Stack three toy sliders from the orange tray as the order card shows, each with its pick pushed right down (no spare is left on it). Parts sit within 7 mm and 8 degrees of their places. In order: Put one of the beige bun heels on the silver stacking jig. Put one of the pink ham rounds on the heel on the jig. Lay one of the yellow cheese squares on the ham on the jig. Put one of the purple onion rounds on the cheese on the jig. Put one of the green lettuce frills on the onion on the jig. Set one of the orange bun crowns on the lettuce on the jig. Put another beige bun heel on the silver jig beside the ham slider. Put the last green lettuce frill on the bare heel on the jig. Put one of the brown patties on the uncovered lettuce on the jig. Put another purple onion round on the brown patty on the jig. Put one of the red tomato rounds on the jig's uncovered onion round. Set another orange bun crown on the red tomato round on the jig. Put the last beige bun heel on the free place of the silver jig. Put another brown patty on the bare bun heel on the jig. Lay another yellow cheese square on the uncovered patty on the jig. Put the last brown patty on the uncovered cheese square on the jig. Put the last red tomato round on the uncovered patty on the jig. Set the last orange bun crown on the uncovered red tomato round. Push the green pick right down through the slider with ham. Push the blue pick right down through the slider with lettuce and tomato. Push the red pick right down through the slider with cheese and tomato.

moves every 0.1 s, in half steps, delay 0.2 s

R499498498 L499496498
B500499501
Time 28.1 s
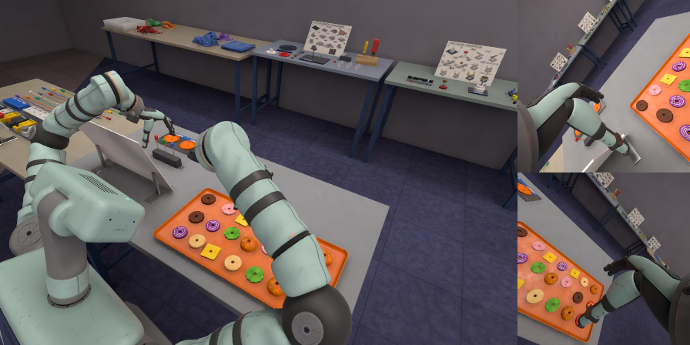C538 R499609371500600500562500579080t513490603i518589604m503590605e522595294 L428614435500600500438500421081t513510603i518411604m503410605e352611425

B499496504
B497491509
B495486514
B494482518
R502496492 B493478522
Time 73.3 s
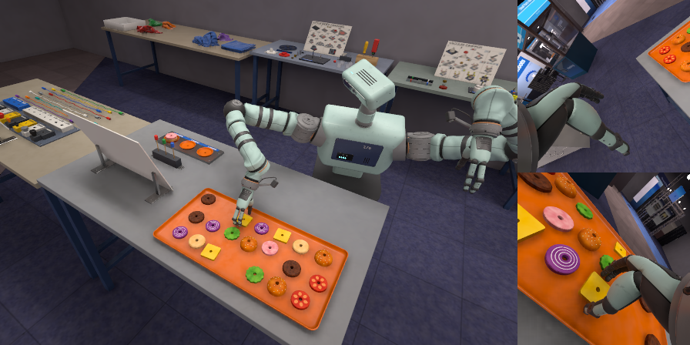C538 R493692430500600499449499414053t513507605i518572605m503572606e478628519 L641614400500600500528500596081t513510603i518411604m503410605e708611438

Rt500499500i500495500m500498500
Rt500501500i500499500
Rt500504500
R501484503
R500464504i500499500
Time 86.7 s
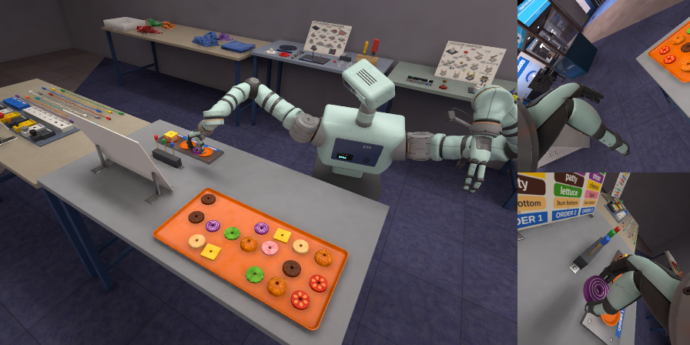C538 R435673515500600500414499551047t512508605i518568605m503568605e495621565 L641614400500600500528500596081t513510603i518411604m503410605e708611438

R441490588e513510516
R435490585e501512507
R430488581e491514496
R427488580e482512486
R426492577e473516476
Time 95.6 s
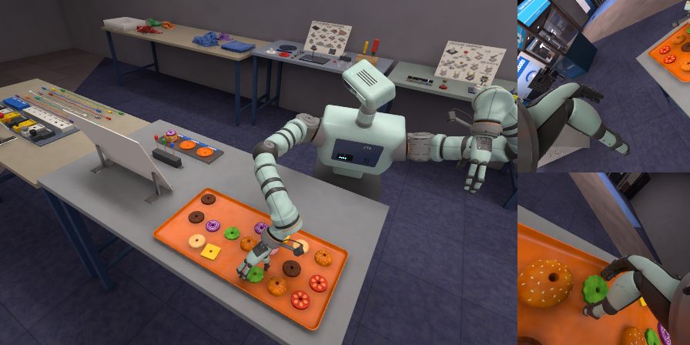C538 R504693374499600500411499454055t513505605i518572605m503574605e510639459 L641614400500600500528500596081t513510603i518411604m503410605e708611438

Rt500504500m500495500
Rt500503500m500501500
Rt500504500i499497500
R499484502t500505500i499496500m500501500
R498462506
R488442528498506499500i500496500m500498500
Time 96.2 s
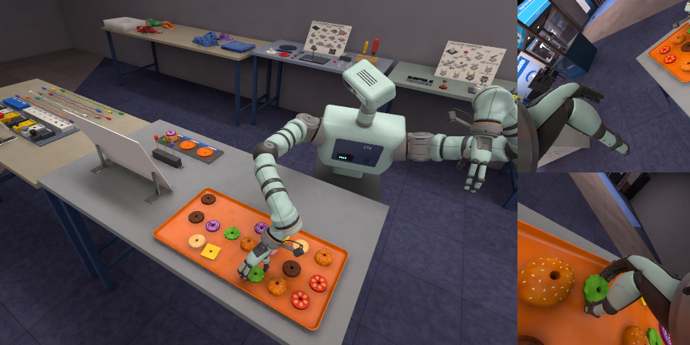C538 R504692374499600500411499454051t513506604i518570605m503571605e510639459 L641614400500600500528500596081t513510603i518411604m503410605e708611438

R476434555498512499500
R464446580500516500500
R457466595502520501500
R453480600503522499500
R452488601503524499500
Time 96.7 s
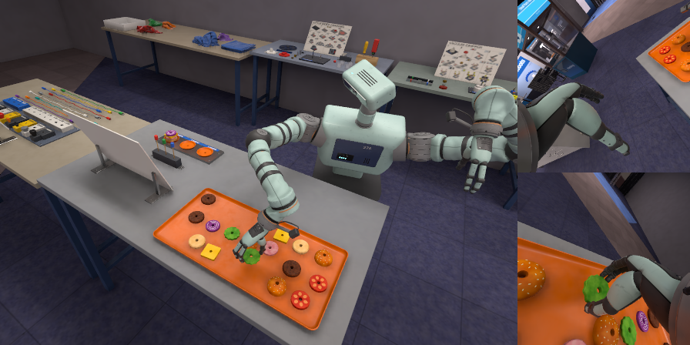C538 R498679387499600499407498462050t513507604i518569605m503570605e498628472 L641614400500600500528500596081t513510603i518411604m503410605e708611438

R452492603503524499500
R452492601503522499500e458494573
R454490602503522499500
R451490603502524501500
R452492603502524501500
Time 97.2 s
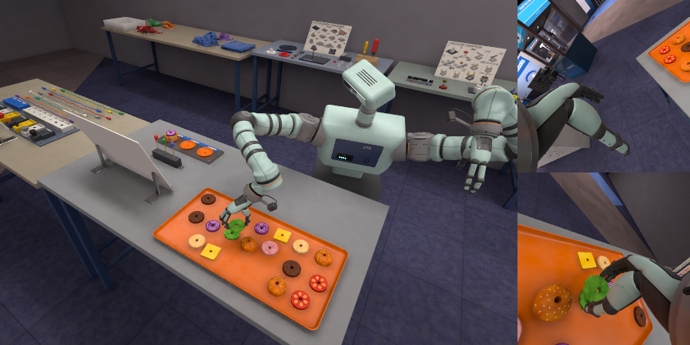C538 R486677412499600499402499480050t513507604i518569605m503570605e487625489 L641614400500600500528500596081t513510603i518411604m503410605e708611438

R454492602503524499500
R454492602503524499500
R452492601503524499500
R452490601502524501500
R454490602502524501500
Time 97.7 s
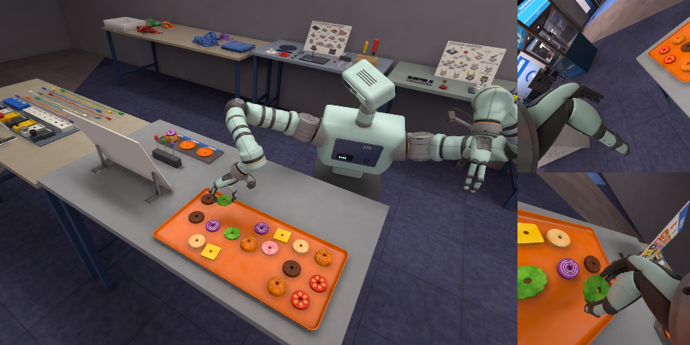C538 R473676439499600499400499502050t513507604i518569605m503570605e480623513 L641614400500600500528500596081t513510603i518411604m503410605e708611438

R454492602501522498500
R454492602501522498500
R454490602502524501500
R454490602502524501500
R455492600502524501500
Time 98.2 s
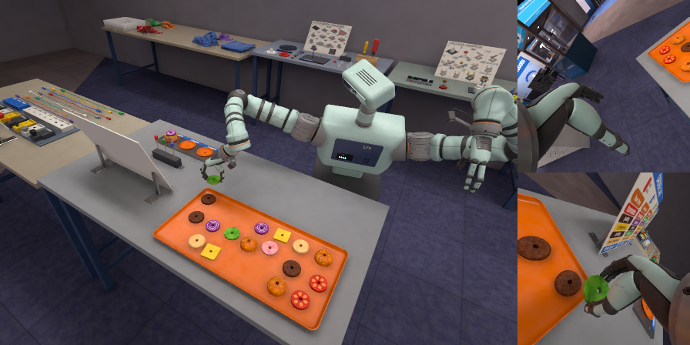C538 R460674467500600499403500524050t513507604i518569605m503570605e481624537 L641614400500600500528500596081t513510603i518411604m503410605e708611438

R455492600502522501500
R455492600502522501500e533486555
R455490600502522501500e534478547
R453488600500516500500
R453490600500508500500
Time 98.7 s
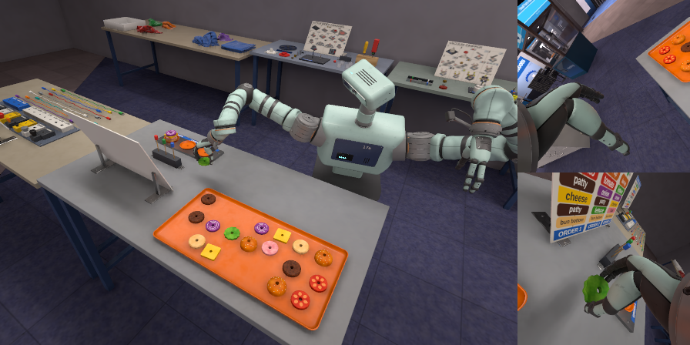C538 R445672498500600500411499546050t513507604i518569605m503570605e491622560 L641614400500600500528500596081t513510603i518411604m503410605e708611438

R449492598
R447492595
R442490590
R436490588
R433490585
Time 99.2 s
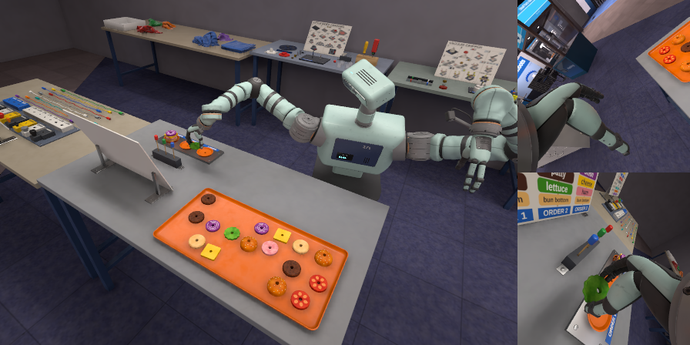C538 R432671522500600500414500551050t513507604i518569605m503570605e499622570 L641614401500600500528500596081t513510603i518411604m503410605e708611438

R428490582
R425492579e481516488
R424492576e474520480
R424494576e468520469
R425498574e461520455
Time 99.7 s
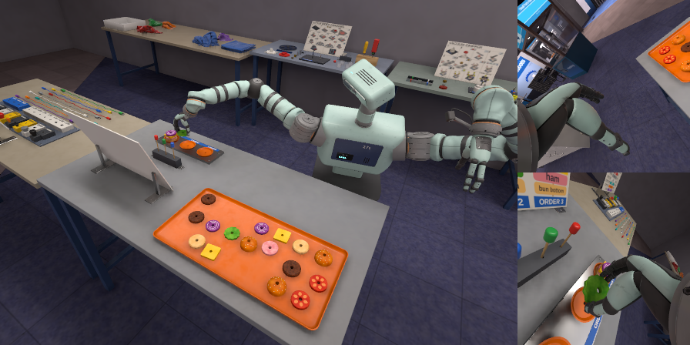C538 R410669547501600500414501551050t513507604i518569605m503570605e497625569 L641614400500600500528500596081t513510603i518411604m503410605e708611438

R437506560e461520453
R456514542
R477512523
R492506508
R500500500
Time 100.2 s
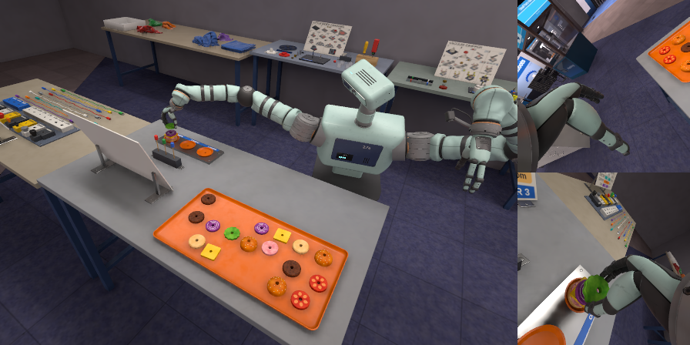C538 R394671563501600500414501551050t513507604i518569605m503570605e489630560 L640614400500600500528500596081t513510603i518411604m503410605e708611438

R503498497501500503500
hold
R502496501
hold
R500506500
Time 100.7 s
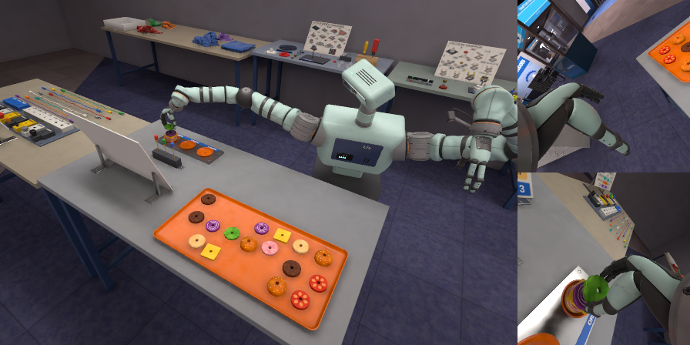C538 R393673564499600500414499551050t513507604i518569605m503570605e488630559 L641614400500600500528500596081t513510603i518411604m503410605e708611438

R500520500
R501524498
R502522501t500504500i500497500
R504514502t500502500i500499500m500499500
R504506502t500499500i500501500m500501500
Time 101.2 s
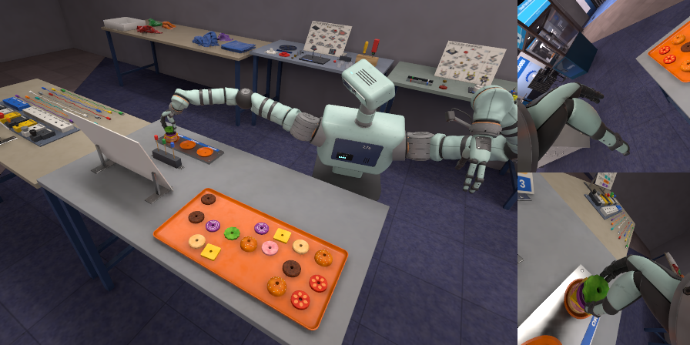C538 R393678564499600501414499551050t513507604i518569605m503570605e488632559 L641614400500600500528500596081t513510603i518411604m503410605e708611438

Ri500501500
Rt500498500i500502500m500502500
Rt500497500i500502500m500503500
Rt500495500i500505500m500506500
R502496501t500497500i500506500
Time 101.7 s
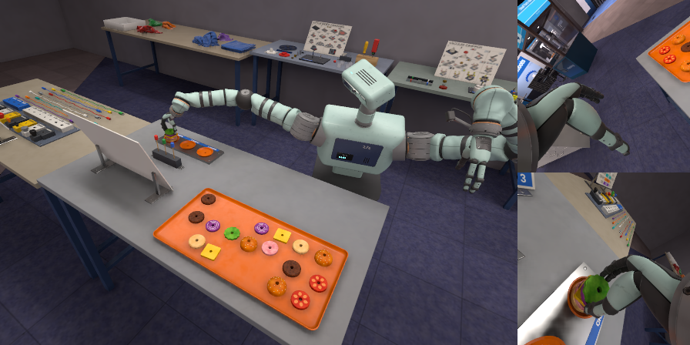C538 R393680564499600500414499551054t512505604i518571605m503572605e488632559 L641614400500600500528500596081t513510603i518411604m503410605e708611438

Ri500504500
R504484502
R504462500
R520450483
R546448459e528476536
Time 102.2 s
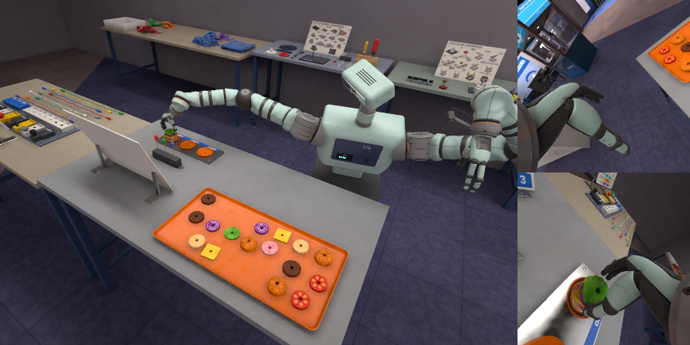C538 R393676564499600500414499551062t512502605i518577605m503577605e488631559 L641614400500600500528500596081t513510603i518411604m503410605e708611438

R566458441e538476544
R579474432e537476540
R583490427499500497500e531480529
R582500424e524484519
R581502422e515484511
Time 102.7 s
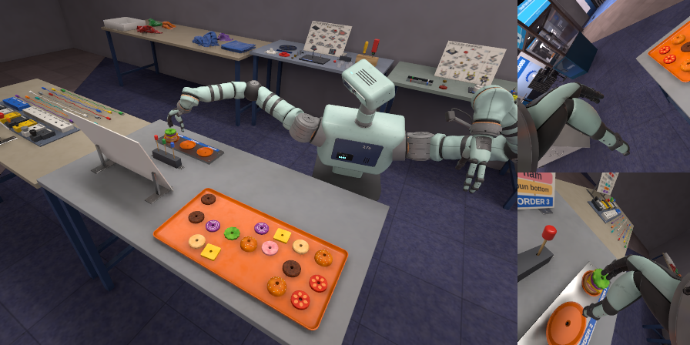C538 R408668549498600501414498551063t512502605i518577605m503577605e496625569 L641614401500600500528500596081t513510603i518411604m503410605e708611438

R580502421e507484503
R577502417e499486493
R572502413e489488480
R569502410e479490472
R565502408e472492464
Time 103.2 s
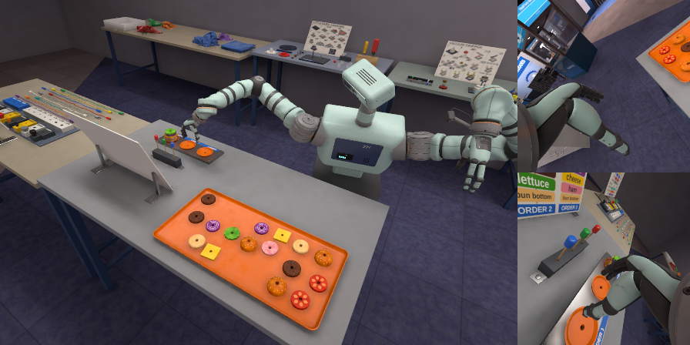C538 R429669527498600501414498551063t512502605i518577605m503577605e501621571 L641614401500600500528500596081t513510603i518411604m503410605e708611438

R562502407e466494453
R558504405i500501500e461498444
R557502403498490499500t500498500i500502500m500501500e462502442
R555502402498476499500e464506446
R556502404499468497500
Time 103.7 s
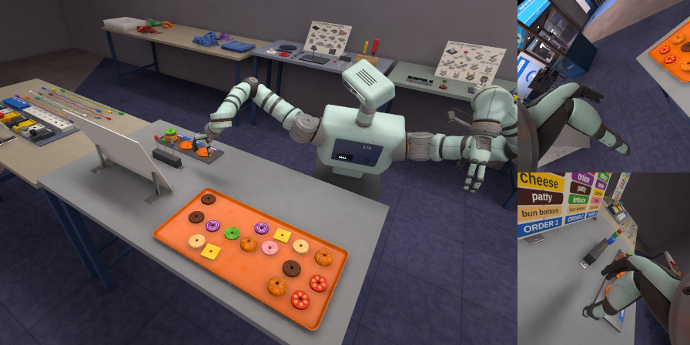C538 R446671501499600501414499550063t512501604i518577605m503577605e493619561 L641614400500600500528500596081t513510603i518411604m503410605e708611438

R556500404499464497500
R556502404500464500500
R554502404500466500500
R554502404498466499500
R556502404498464499500
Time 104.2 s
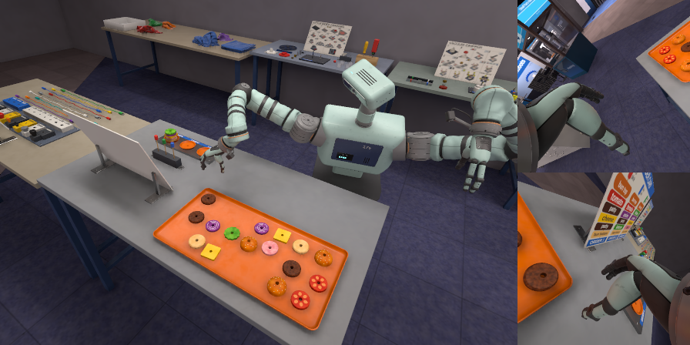C538 R461672474499600501402499521066t512500604i518578605m503578605e485621545 L641614400500600500528500596081t513510603i518411604m503410605e708611438

R555500406498464499500
R553500405498466499500
R554500404498466499500
R554502404498464499500e499516415
R554502404497464501500e506512415
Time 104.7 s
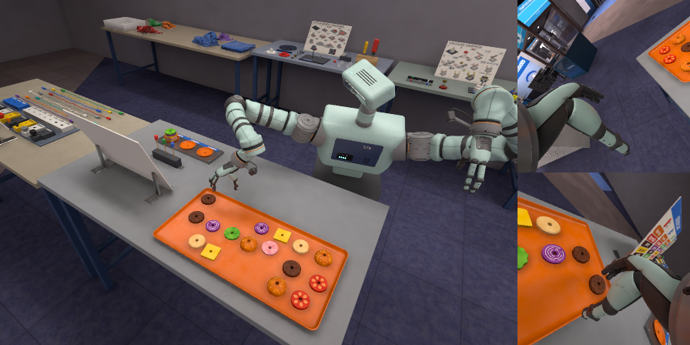C538 R475673447499600501401499489066t512500604i518579605m503578605e479626524 L641614400500600500528500596081t513510603i518411604m503410605e708611438

R553500405497466501500
R553500405498466499500
R554500404498466499500
R553500405497466501500
R553502405497464501500
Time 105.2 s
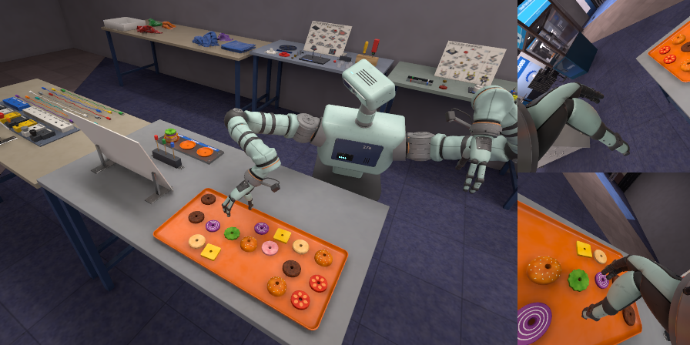C538 R492675417500600501411500454066t512500604i518579605m503578605e482630497 L641614400500600500528500596081t513510603i518411604m503410605e708611438

R553502405497464501500
R553500405498466499500
R552500405498466499500
R552502405496464500500
R552504405496466500500e560514432
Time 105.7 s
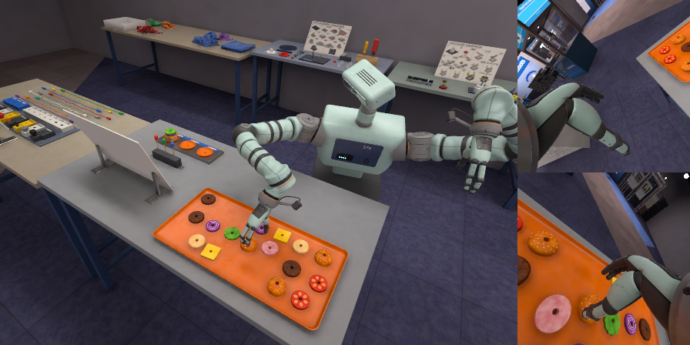C538 R505676393500600501428501430066t512500604i518579605m503578605e490634480 L641614400500600500528500596081t513510603i518411604m503410605e708611438

R552506405497468501500
R545512419496478500500
R533520442496490500500
R516520468e539512471
R503512488e519502486
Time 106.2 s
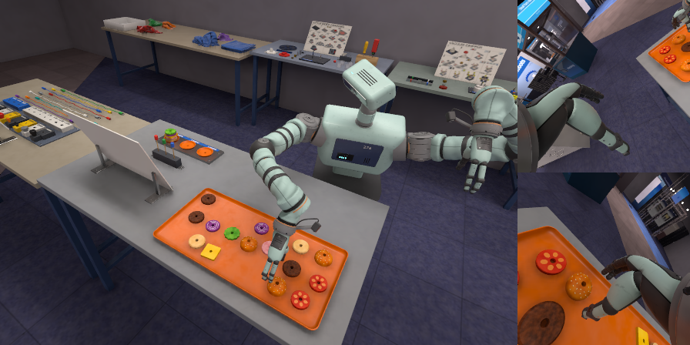C538 R519679368500600500449501414066t512500604i518579605m503578605e507638461 L641614400500600500528500596081t513510603i518411604m503410605e708611438

R497504501
hold
hold
hold
hold
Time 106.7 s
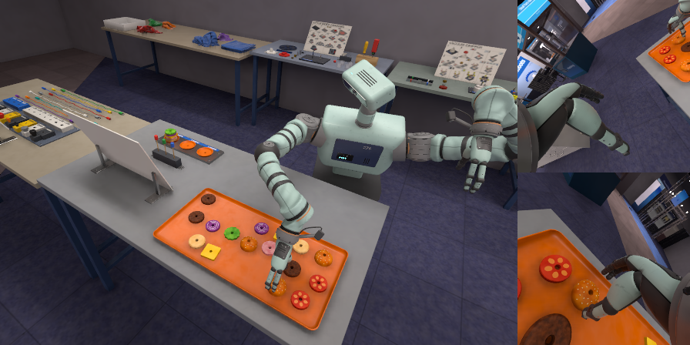C538 R520682365500600499450499414066t512500604i518579605m503578605e511639458 L641614400500600500528500596081t513510603i518411604m503410605e708611438

hold
hold
R496498505
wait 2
R501498503
R503512503
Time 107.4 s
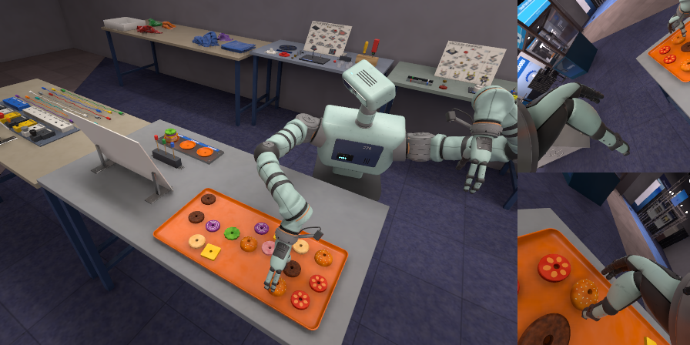C538 R520682365500600499450499414066t512500604i518579605m503578605e511639458 L641614400500600500528500596081t513510603i518411604m503410605e708611438

R503528503
R501534503
R501534503t500503500i500497500m500497500
R501526503t500505500i500495500m500495500
R498516504m500495500
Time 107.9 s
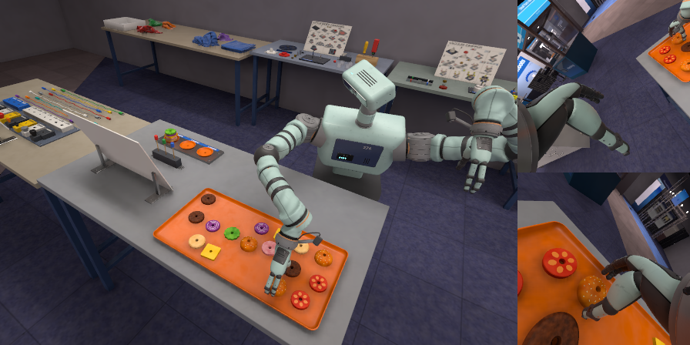C538 R520690365500600499450499414065t512500604i518578605m503578605e511643458 L641614400500600500528500596081t513510603i518411604m503410605e708611438

R498506504t500505500i500495500m500495500
Rt500505500i500495500m500495500
Rt500505500
Rt500503500i500499500m500499500
R501494503t500504500i500499500
R500476504
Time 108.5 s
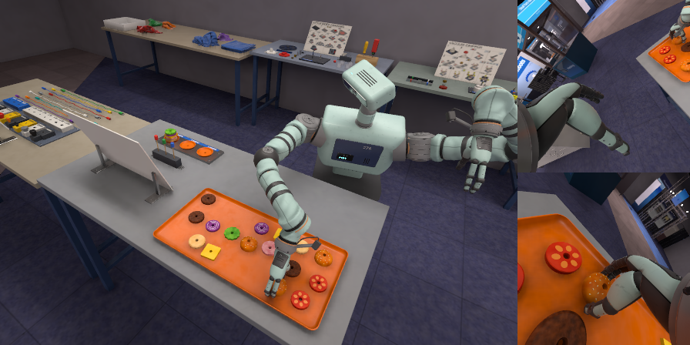C538 R520692365500600499450499414053t512505604i518572605m503571605e511644458 L641614400500600500528500596081t513510603i518411604m503410605e708611438

R496454509500502500500t500505500i500497500m500498500
R484440532500510500500
R470436561500520500500
R456450583500528500500
R448470595501532498500
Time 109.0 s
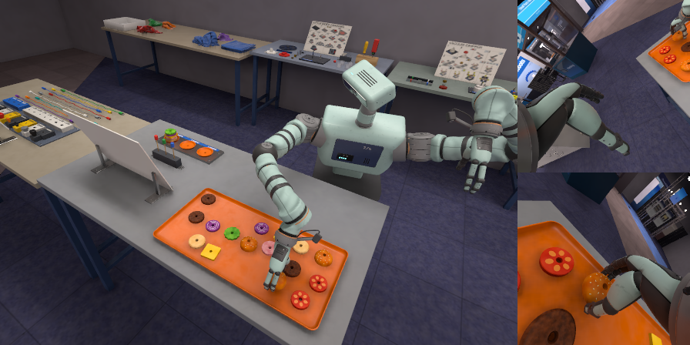C538 R519684368499600499447499415053t512506604i518572605m503572606e508639460 L641614400500600500528500596081t513510603i518411604m503410605e708611438

R445484598503532499500
R445490598503532499500
R446490601503534499500
R446490601503534499500
R446490601503534499500
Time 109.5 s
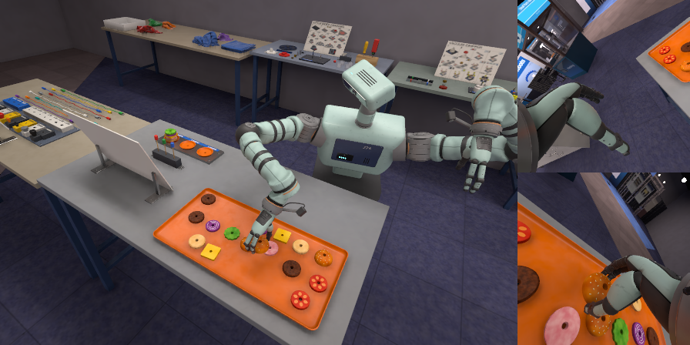C538 R505677392500600498425498433053t512506604i518572605m503572606e492630478 L641614400500600500528500596081t513510603i518411604m503410605e708611438

R446492601503534499500
R446492601502534501500
R446492601504534502500
R446492601504534500500
R446492601503534499500
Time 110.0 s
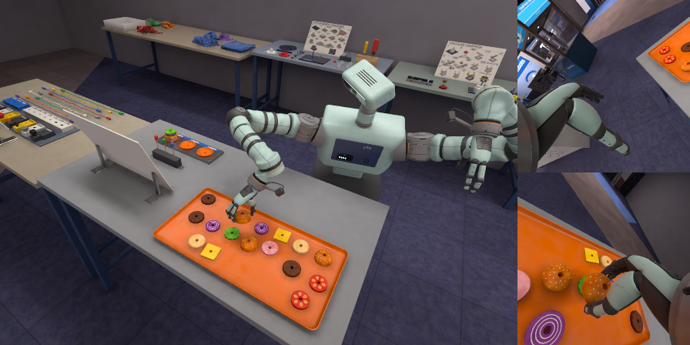C538 R490675419499600498408499460053t512506604i518572605m503572606e483626499 L641614400500600500528500596081t513510603i518411604m503410605e708611438

R446492601503534499500
R448492602502534501500
R449492600502534501500
R447490599503534499500
R446490601503534499500
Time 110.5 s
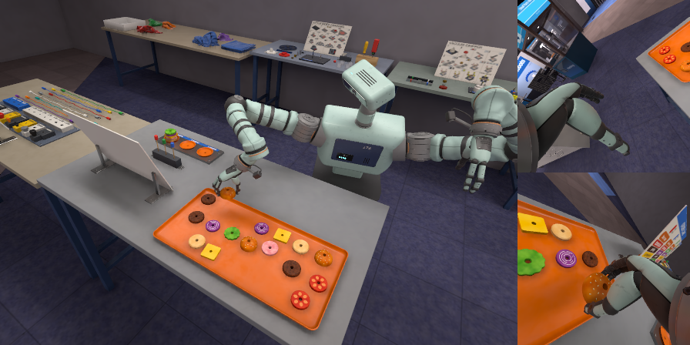C538 R476673447499600499400499491053t512506604i518572605m503572606e480624522 L641614400500600500528500596081t513510603i518411604m503410605e708611438

R446492601502534501500
R446492601502534501500
R448490602502534501500
R448490602502534501500
R446492601502534501500
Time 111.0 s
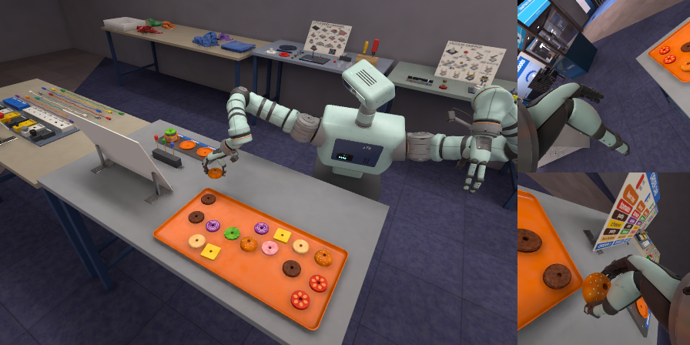C538 R459672476500600500403500525053t512506604i518572605m503572606e485623548 L641614400500600500528500596081t513510603i518411604m503410605e708611438

R447492599502530501500
R449490600502526501500
R446490601500516500500
R447490599
R445490598
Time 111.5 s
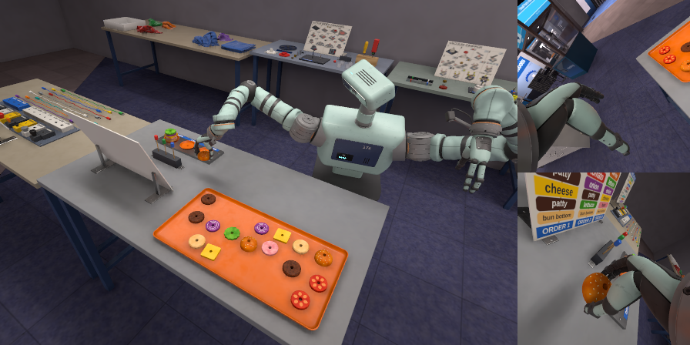C538 R446670501500600500413500549053t512506604i518572605m503572606e492622561 L641614400500600500528500596081t513510603i518411604m503410605e708611438

R441490597
R437490591501500503500
R434490587
R431490586
R427490584
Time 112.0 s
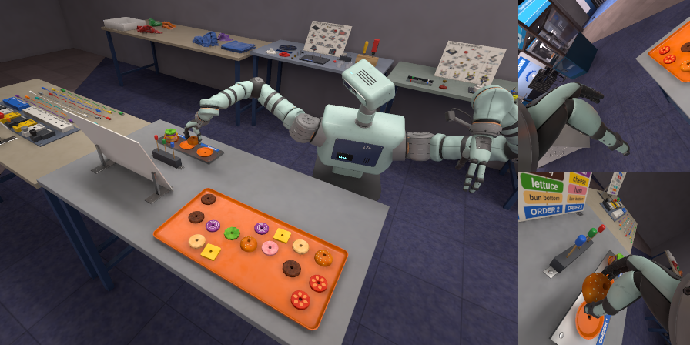C538 R429668527500600500414500551053t512506604i518572605m503572606e500623571 L641614401500600500528500596081t513510603i518411604m503410605e708611438

R424490581e480516487
R423490578e471520477
R421494577e465518465
R425498574e458518456
R439506561e462518456
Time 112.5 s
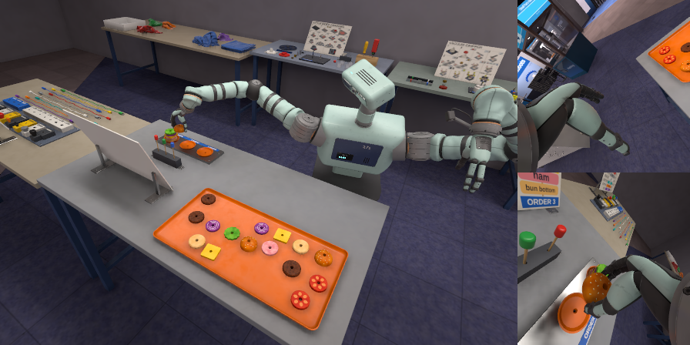C538 R408667550501600500414501552053t512506604i518572605m503572606e497626569 L641614401500600500528500596081t513510603i518411604m503410605e708611438

R458514543
R478512521
R495506507
R502500501
hold
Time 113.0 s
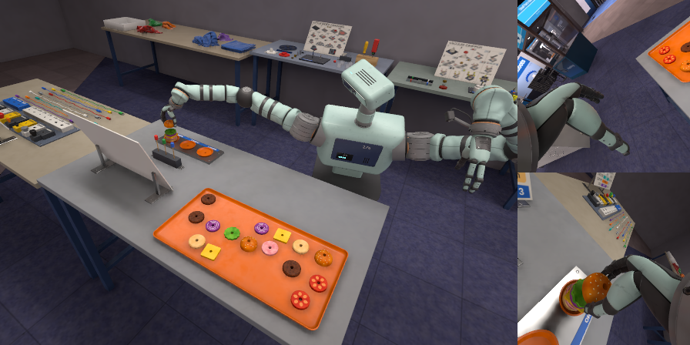C538 R394670564500600500414500552053t512506604i518572605m503572606e488630559 L640614400500600500528500596081t513510603i518411604m503410605e708611438

hold
hold
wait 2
R504494500
hold
R504496500
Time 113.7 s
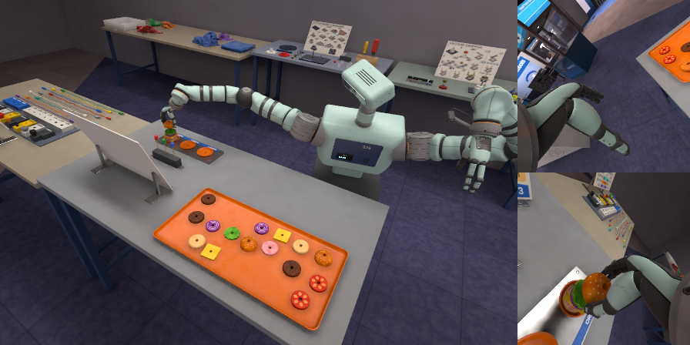C538 R394671564499600500414499551053t512506604i518572605m503572606e489630560 L641614400500600500528500596081t513510603i518411604m503410605e708611438

hold
hold
R500510500
R500522500
R500524500
